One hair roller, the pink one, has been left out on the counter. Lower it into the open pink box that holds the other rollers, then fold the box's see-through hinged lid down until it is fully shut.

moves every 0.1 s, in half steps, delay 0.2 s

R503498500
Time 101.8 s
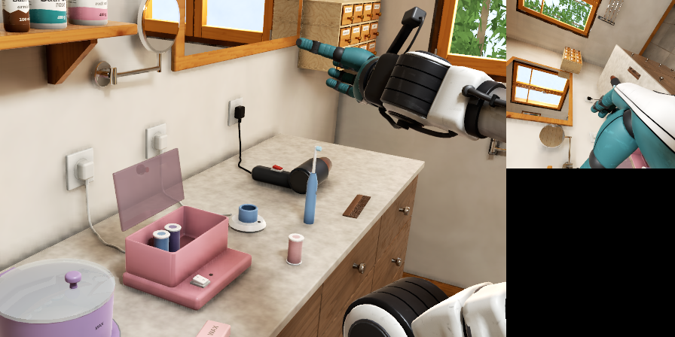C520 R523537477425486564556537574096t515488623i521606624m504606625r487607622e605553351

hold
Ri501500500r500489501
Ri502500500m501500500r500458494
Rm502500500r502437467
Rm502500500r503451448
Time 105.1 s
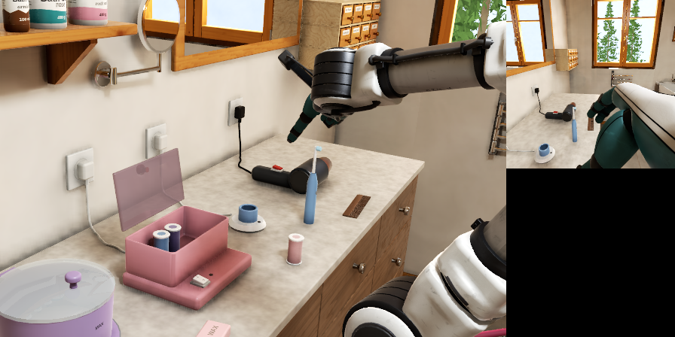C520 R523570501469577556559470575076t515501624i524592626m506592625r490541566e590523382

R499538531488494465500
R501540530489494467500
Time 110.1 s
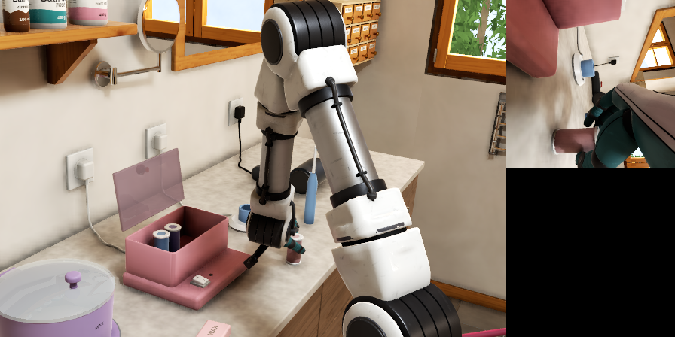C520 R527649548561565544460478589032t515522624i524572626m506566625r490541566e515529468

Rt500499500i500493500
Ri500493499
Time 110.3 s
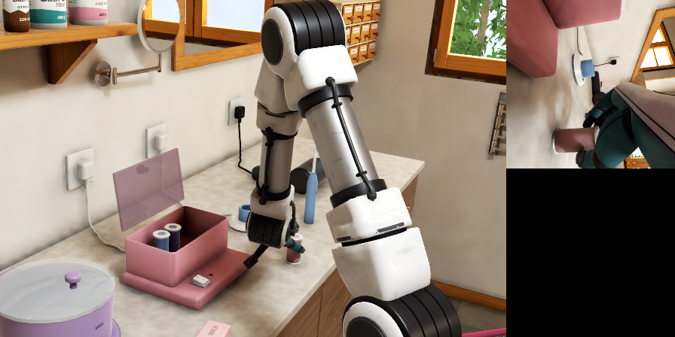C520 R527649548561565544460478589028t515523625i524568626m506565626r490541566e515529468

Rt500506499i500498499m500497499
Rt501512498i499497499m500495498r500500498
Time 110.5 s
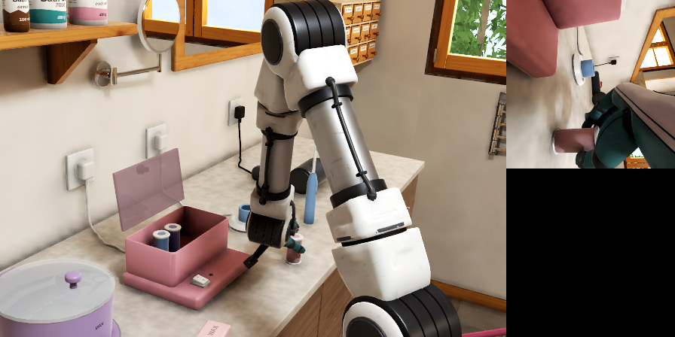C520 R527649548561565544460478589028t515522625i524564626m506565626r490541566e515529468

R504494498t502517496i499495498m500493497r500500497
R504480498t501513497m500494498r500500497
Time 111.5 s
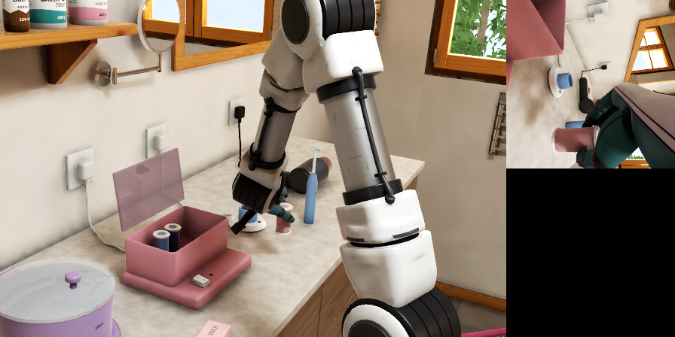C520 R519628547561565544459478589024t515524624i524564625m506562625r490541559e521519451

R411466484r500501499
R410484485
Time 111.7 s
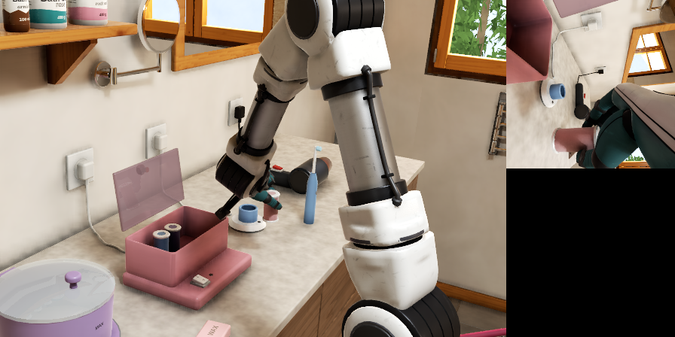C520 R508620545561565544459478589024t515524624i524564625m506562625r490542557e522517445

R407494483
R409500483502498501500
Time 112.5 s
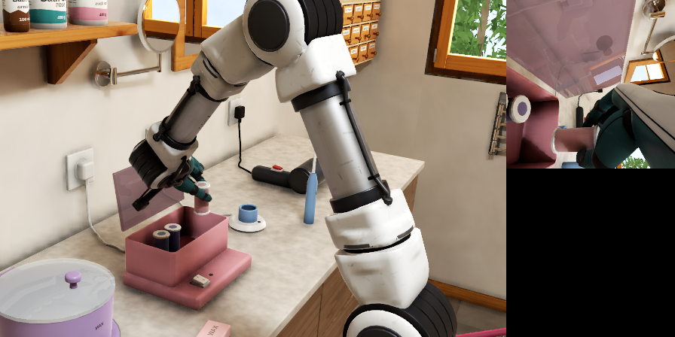C520 R474618540561565545459477588024t515524624i524564625m506562625r490542556e508522445

hold
R504514501
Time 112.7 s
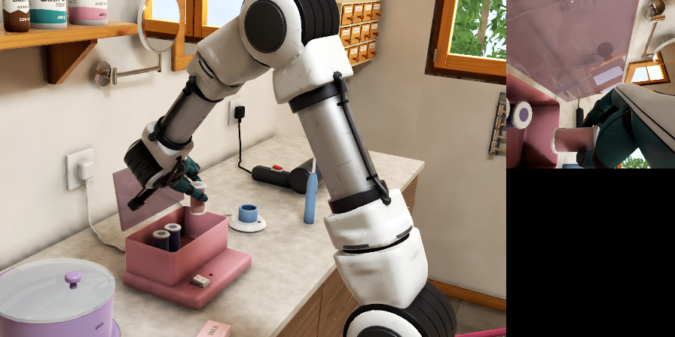C520 R474618540561565545459477588024t515524624i524564625m506562625r490542556e508522445

R506534500
R506546500
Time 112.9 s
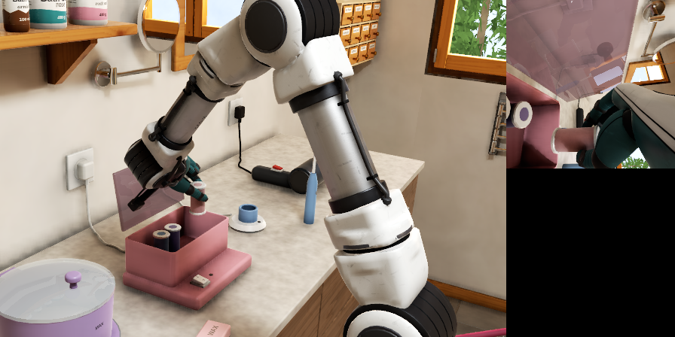C520 R474618540561565545459477588024t515524624i524564625m506562625r490542556e508522445

R506550500t499509499r500501499e475522526
R504552498
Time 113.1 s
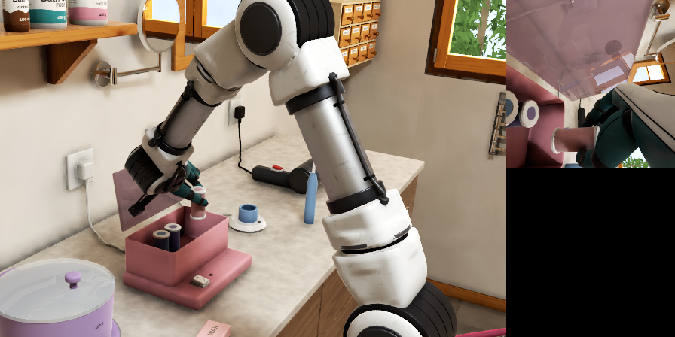C520 R475623540561565545459477588024t515524624i524564625m506562625r490542556e505524448

R504550498
R501542498t501510498i499494499m500496499
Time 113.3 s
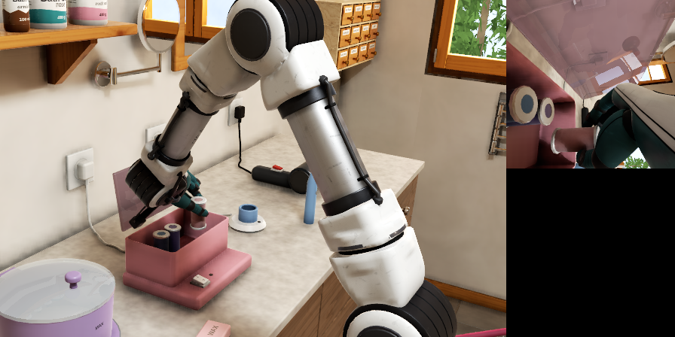C520 R475628540561565545459477588024t515524624i524564625m506562625r490543556e503526449

R501532498
R503524497
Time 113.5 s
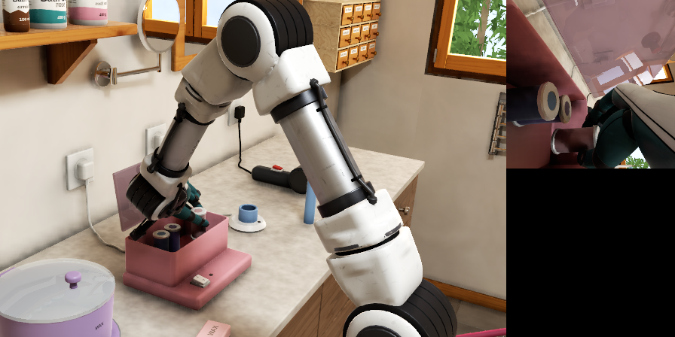C520 R475634540561565545459477588023t514525625i524564625m506562625r490543555e500528452

R504516498
R503506500
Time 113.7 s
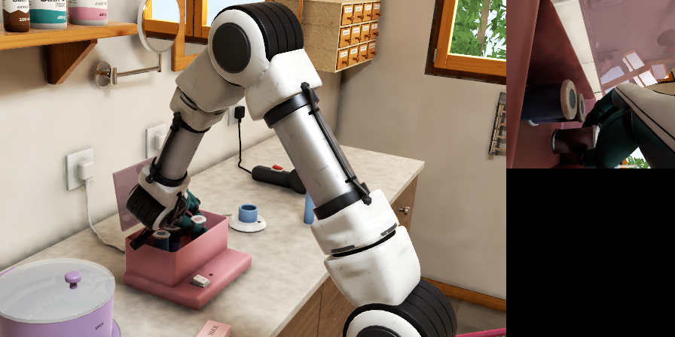C520 R475639540561565545459477588023t514525624i524564626m506562625r490543555e497531454

hold
R501498498t503511498i499493498m500495498
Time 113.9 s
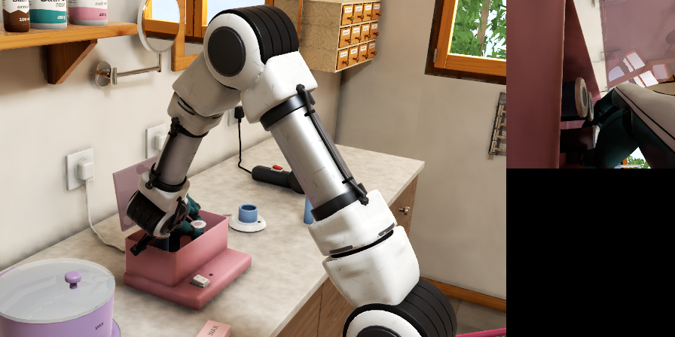C520 R475640540561565545459477588023t514525624i523564626m506562625r490543555e496531454

Rt503509498i499494498m500496498
Rt502507499i500495499m500497499
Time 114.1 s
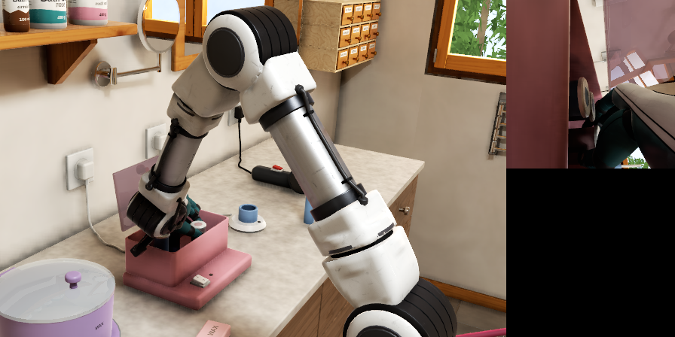C520 R475640540561565545459477588023t514525624i523564626m506562626r490543555e496532454

Rt501502500i500499500m500499500
R503500497t500499500i500501500m500501500
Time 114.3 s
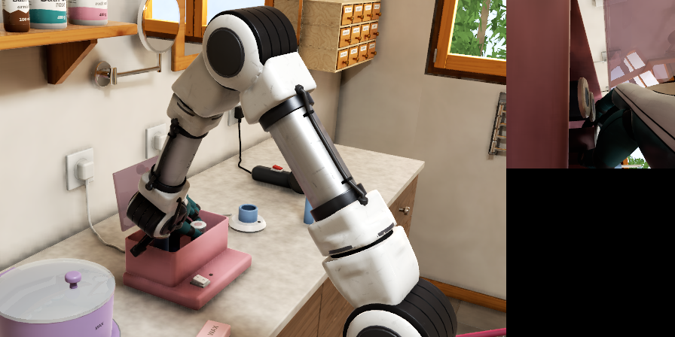C520 R475640540561565545459477588022t514525624i523563626m506562625r490543555e496532454

Rt500497500i499503500m500503500
Rt500495500i500505500m500505500
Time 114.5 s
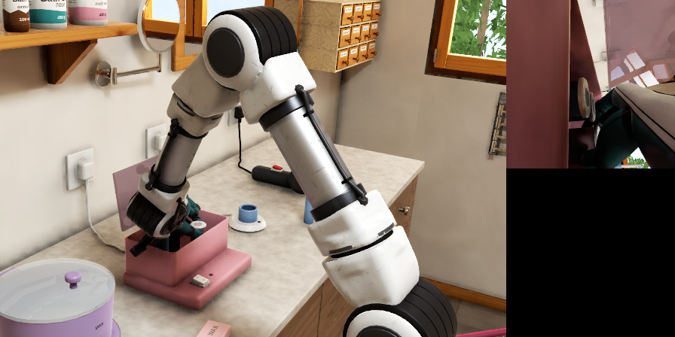C520 R475640540561565545459477588024t514524625i524564626m506562626r490543555e496532454

R503496500t501492500i500511500m500512500r500498504
Rt501497500i500508500r500497506
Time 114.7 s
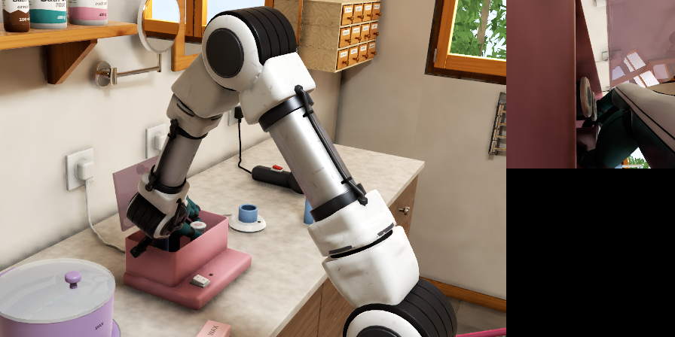C520 R475641540561565545459477588026t513523625i523565626m506563626r490543555e496532454

Rr500498508
hold
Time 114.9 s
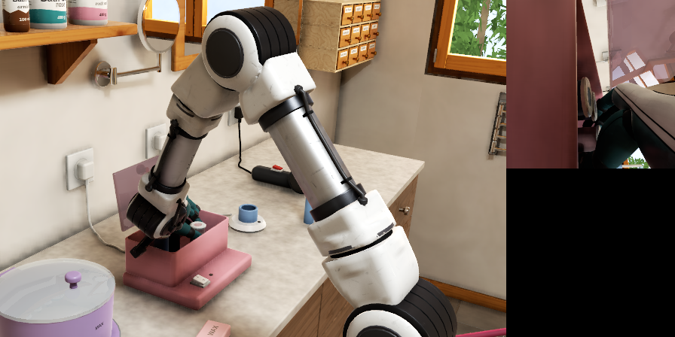C520 R475641540561565545459477588035t514519625i524570626m506569626r490543556e496532454

Rt501501500r500500504
hold
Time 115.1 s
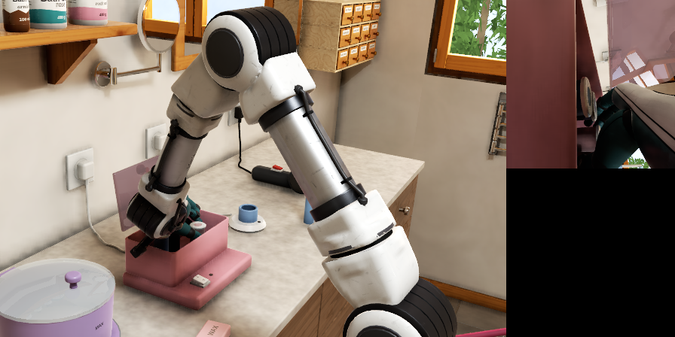C520 R475641540561565545459477588042t514518625i523575626m506575626r490541562e496532454

R501494498
R501480498r500500501
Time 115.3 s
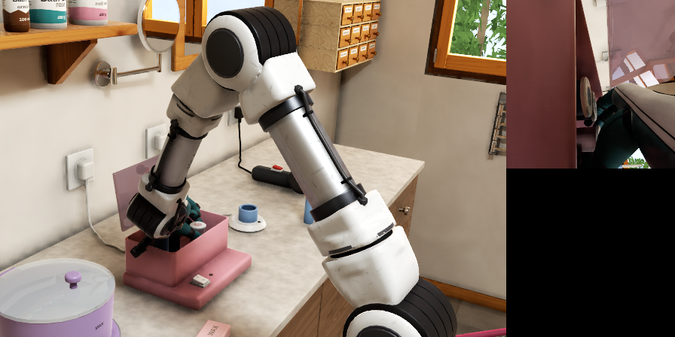C520 R475641540561565545459477588041t514518625i523575626m506575626r490541564e496532454

R503464500
R503448500500500500500
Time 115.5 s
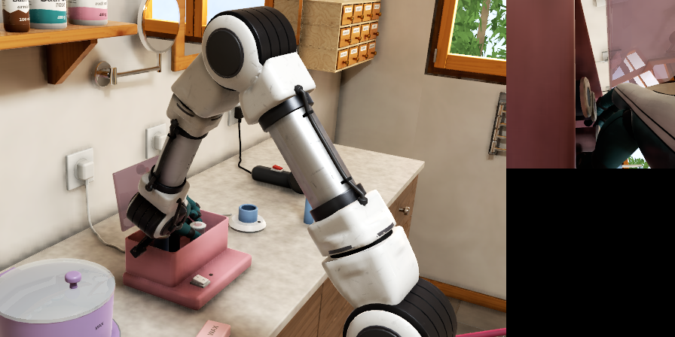C520 R475640540561565545459477588041t515519625i523575626m506575626r490541565e497531454

R503438500
R500428503500496500500
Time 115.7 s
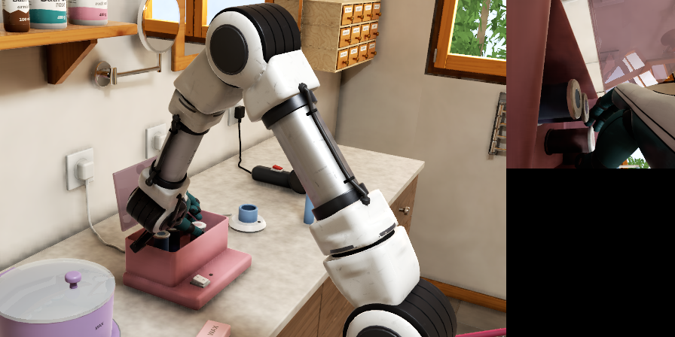C520 R475637540561565545459477588041t515519625i523575626m506575626r490540566e498530453

R498424509502494501500
R494416516503490503500
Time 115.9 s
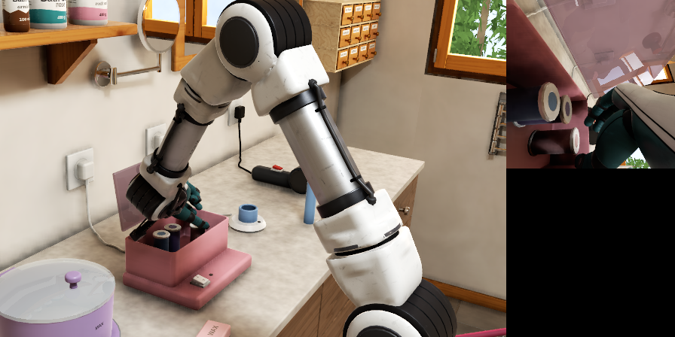C520 R475631540561565545459477588041t515519625i523575626m506575626r490540566e501527450

R490408521503486503500
R488402524503486503500
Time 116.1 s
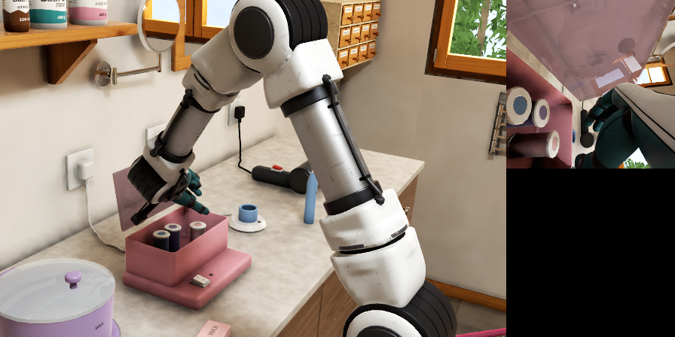C520 R474623541559565547457477587041t515519625i523575626m506575626r490540566e506523447

R482406524503486503500
R470426529503482503500
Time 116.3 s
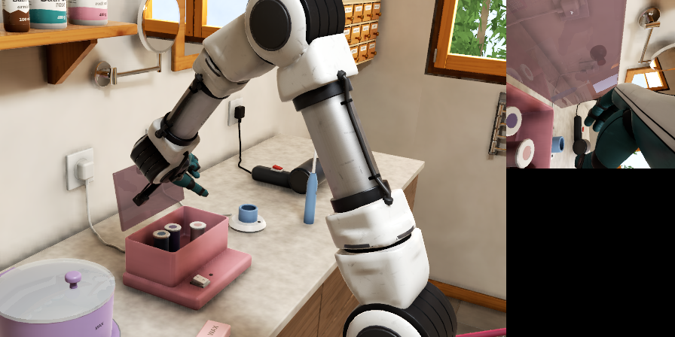C520 R473610544556565551451475584041t515519625i523575626m506575626r490540566e514519443

R454450535505480504500
R444478534505480504500e489510522
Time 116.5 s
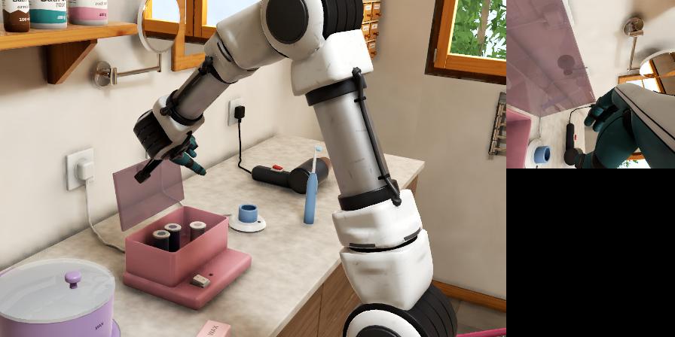C520 R470601548552565555447474581041t515519625i523575626m506575626r490540566e517518442

R445502530503482503500
R467528519502490504500
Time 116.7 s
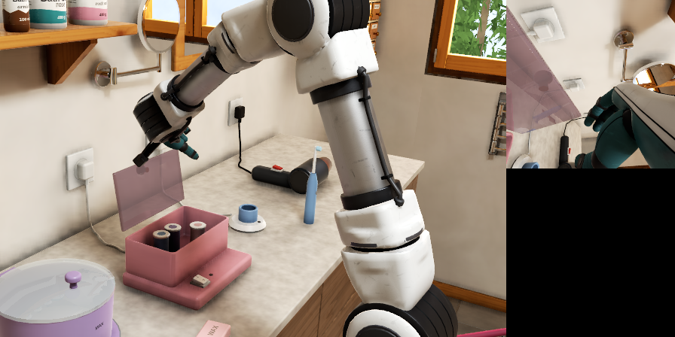C520 R465597551548565559443473577041t515519625i523575626m506575626r490541566e516518442

R486546507
R500550500502498501500
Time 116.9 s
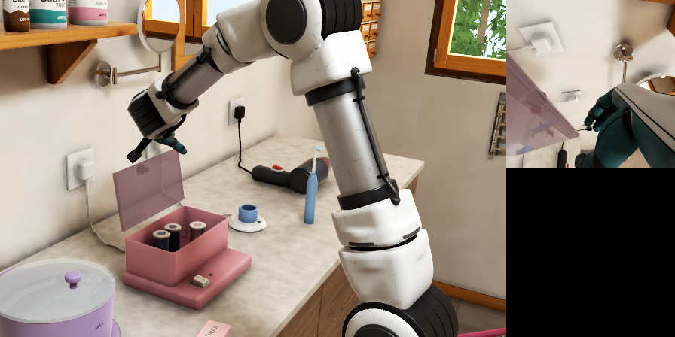C520 R458598555544565562438472573041t515519625i523575626m506575626r490541566e514520446

R505540497
R507520495
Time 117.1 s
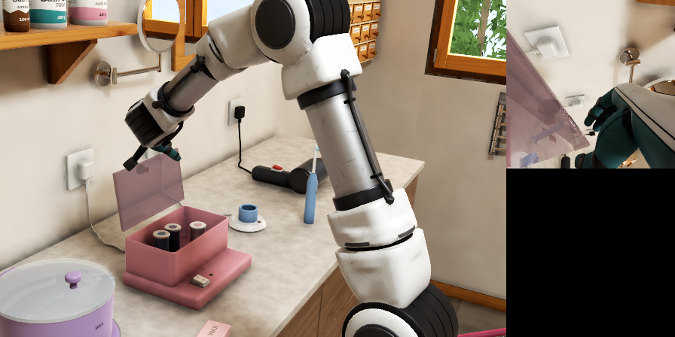C520 R456603556542566563437471572041t515519625i523575626m506575626r490541566e511521448

hold
hold
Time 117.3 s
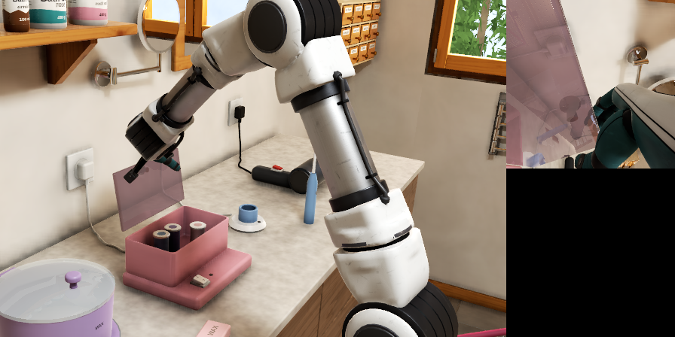C520 R457608556542565563437471572041t515519625i523575626m506575626r490541566e509523449

R503498500
R505498497
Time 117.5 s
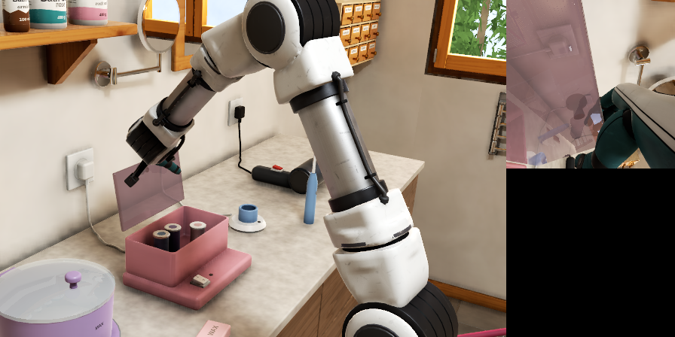C520 R457609555541565564437470571041t515519625i523575626m506575626r490541566e509523449

R520492489
R537486479
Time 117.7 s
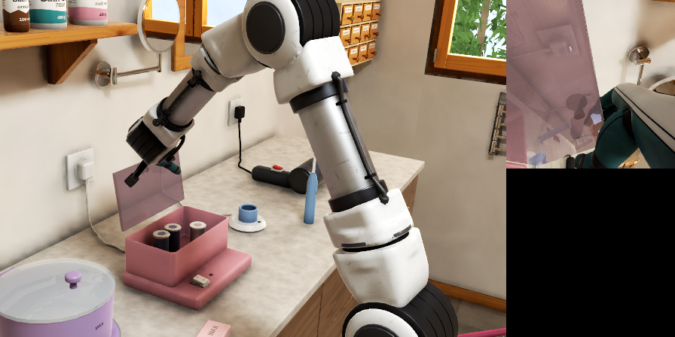C520 R457609556541565564437471571041t515519625i523575626m506575626r490541566e509523449

R550486472
R559492469501500498500
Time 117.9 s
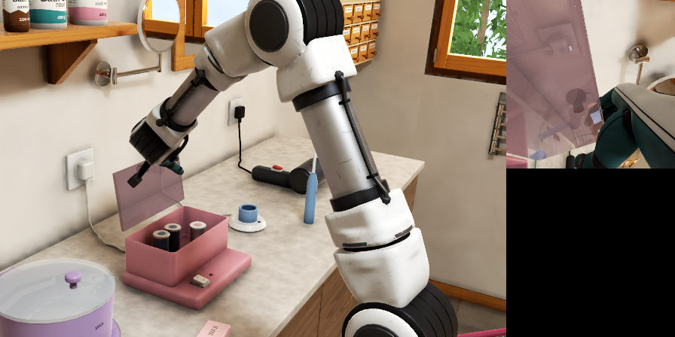C520 R459608554541565564437470571041t515519625i523575626m506576626r490541566e510522448

R560498470m500498500
R559506469m500498499
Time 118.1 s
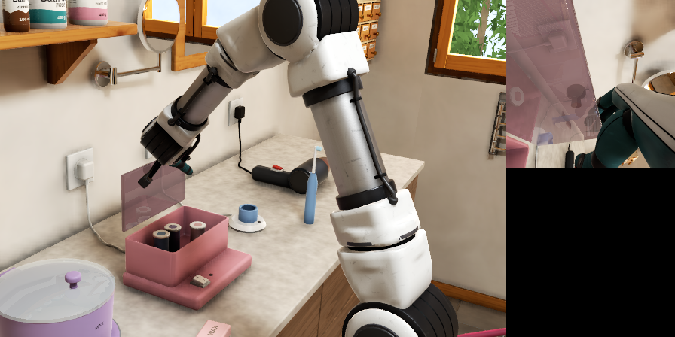C520 R465607551541565564436470571041t515519625i523575626m506576626r490541566e514520446

R556518469500502500500
R555526470501502498500m500498499
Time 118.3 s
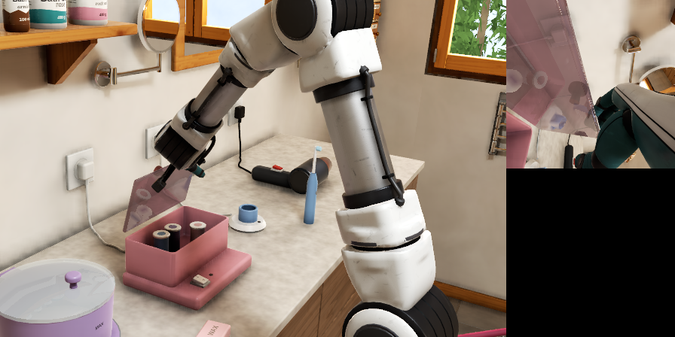C520 R471608548542564564436470571041t515519625i523575626m506576626r490541566e518517443

R549534474500502497500
R545542475500504497500m500500501
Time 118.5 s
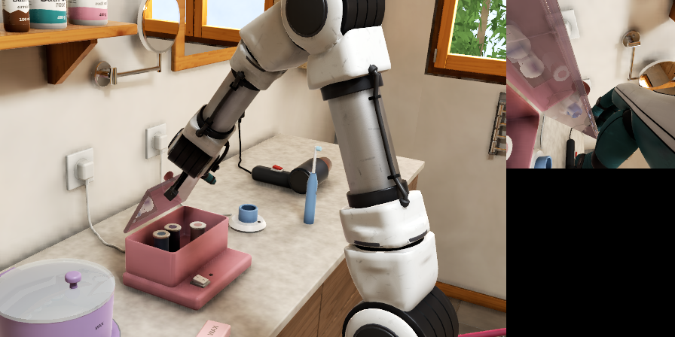C520 R477610544542564564436470571041t515519625i523575626m506575625r490541566e521516441

R537546479501506498500i500499499m500501500
R530548481500508500500m500501500
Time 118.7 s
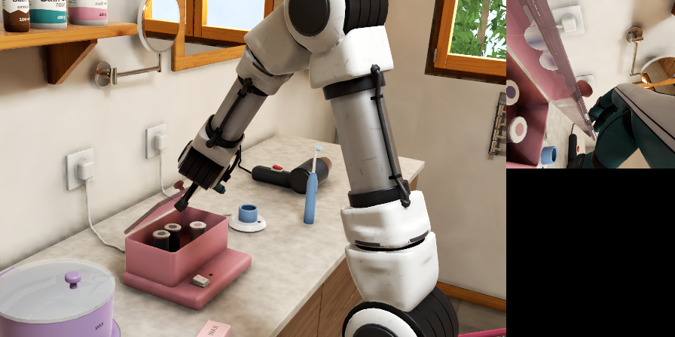C520 R482615542543564564437471572041t515519625i523576626m506574625r490541566e522516441

R522540487500508500500e478514526
R513534491i501499500
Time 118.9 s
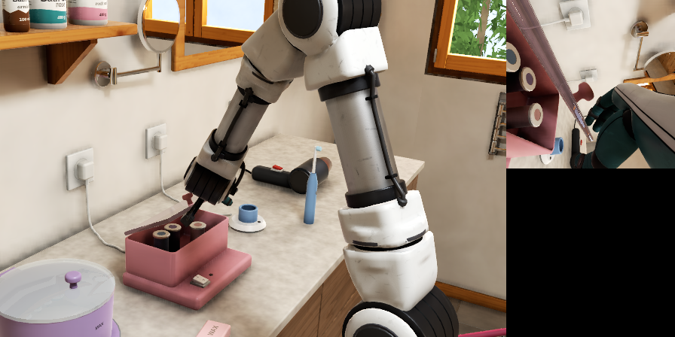C520 R486620539545563563438471573041t515519625i523575625m506575625r490541566e520517443

R508526494500504500500
R505520497
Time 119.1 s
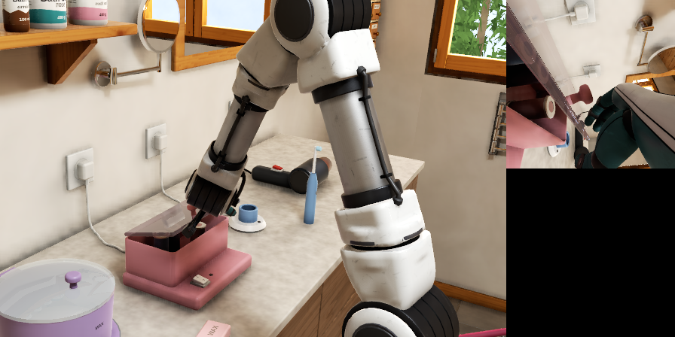C520 R488625538546563562440471575041t515519625i523575625m506575625r490541566e518518445

R504516498500502500500i500499500
R504514498
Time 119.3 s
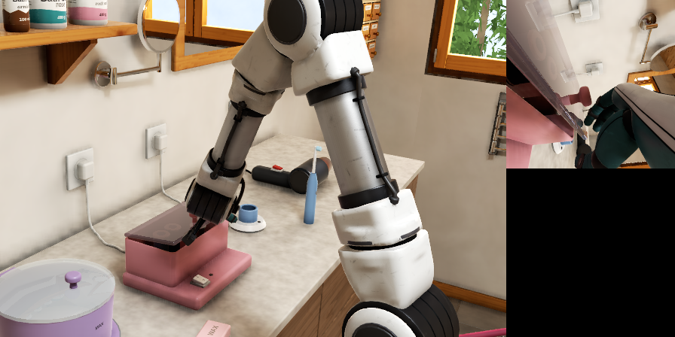C520 R488628538547563562441470575041t515519625i524575625m506575625r490541566e516519447

hold
R501502498
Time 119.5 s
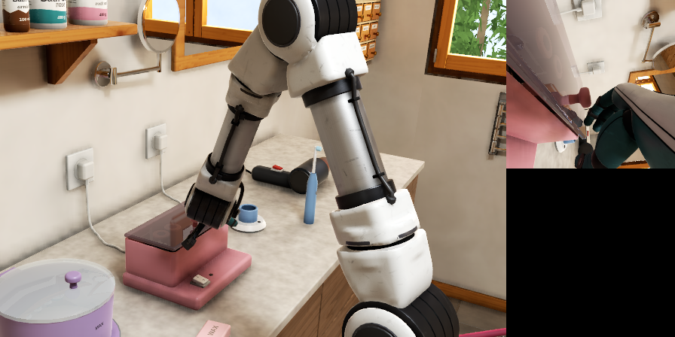C520 R489630538548563561442470576041t515519625i524575625m506575625r490541566e514520448

hold
R503502500498500499500
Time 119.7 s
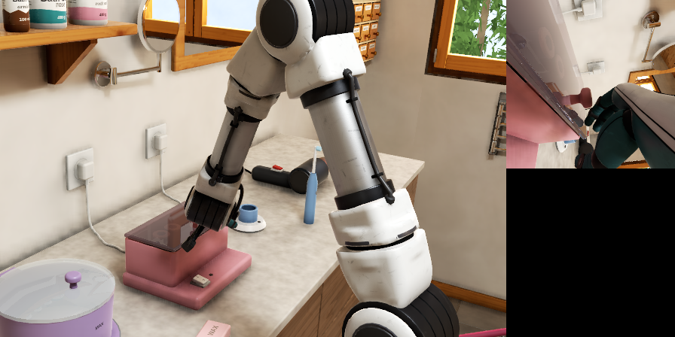C520 R488630538547563562442470575041t515519625i523575625m506575625r490541566e513521449

R504498498t500494500i501506501m500506500
R504484498t500485500i501517501m500514500
R504464498i501519500m500513500
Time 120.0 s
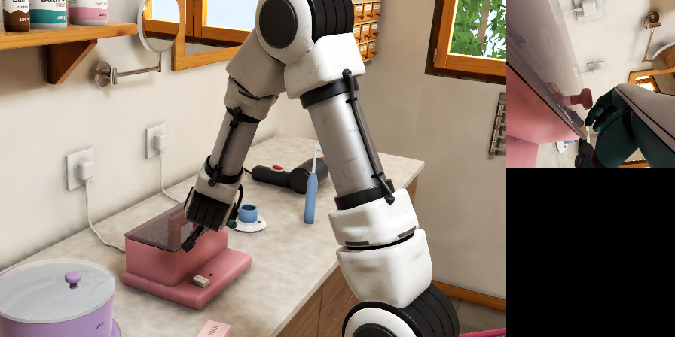C520 R488630538548563562442470575041t515519625i523575625m506575625r490541566e513521449

R515444495i500509499
R529434494i500500499
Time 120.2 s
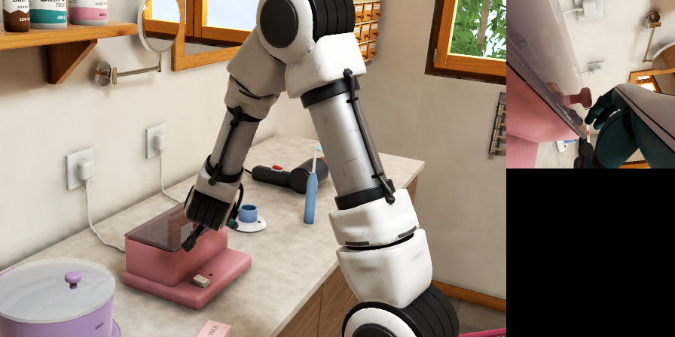C520 R489628538548563561441471576061t515509625i524586626m506585625r490541566e516519447

R545428491
R552428489
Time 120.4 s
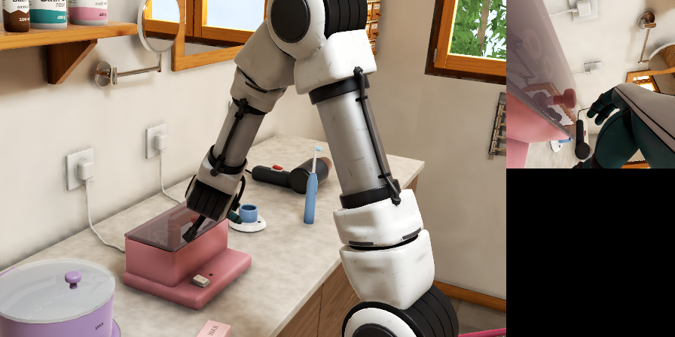C520 R490624537548563561441471576070t515505625i524592625m506589625r490541566e518518444

R552434489
R546442490
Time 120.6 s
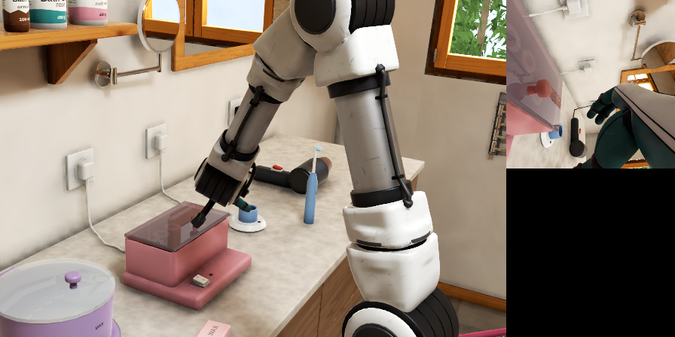C520 R494616537548563561441471576070t515504625i524590625m506589625r490541566e526514439

R536452492
R526466494
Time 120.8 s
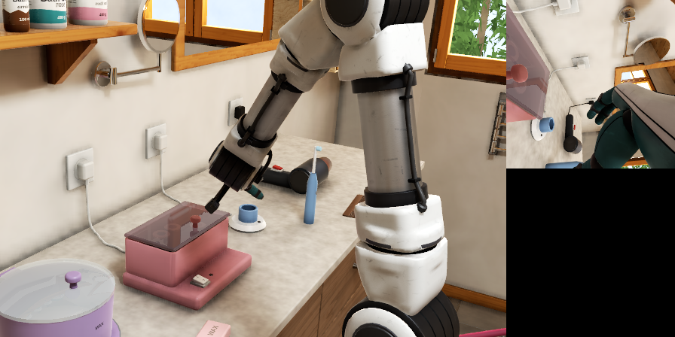C520 R499609535548563561441471576071t515504625i524590625m506589625r490541566e534512433

R515482497
hold
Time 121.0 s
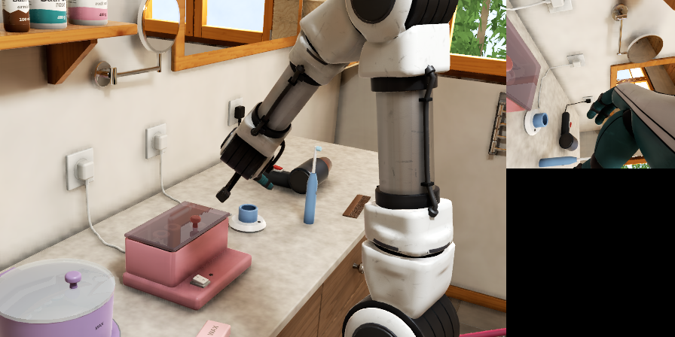C520 R503604535548563561441471576071t515504625i524590625m506589625r490541566e539510428

hold
hold
